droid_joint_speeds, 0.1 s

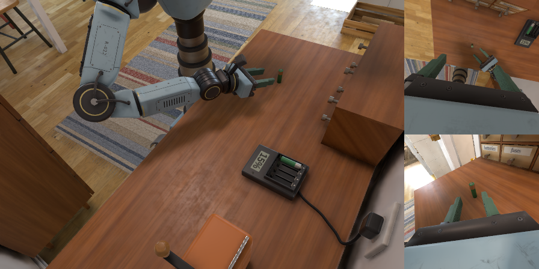R joints 17 59 -57 126 -130 10 -5, 354 -89 47, 47 83 -31, 87 -49 -1, 45. L joints 116 6 -90 77 115 -98 73, 421 -32 340, 0 0 -100, 0 -100 0, 110. Torso joints 202. Camera 620 -714 640, -41 45 -79, 82 56 -11

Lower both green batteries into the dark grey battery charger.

[0.00, 0.00, 0.00, 0.00, 0.00, 0.00, 0.00, 0.59, 0.00, 0.00, 0.00, 0.00, 0.00, 0.00, 0.00, 0.00, 0.000]
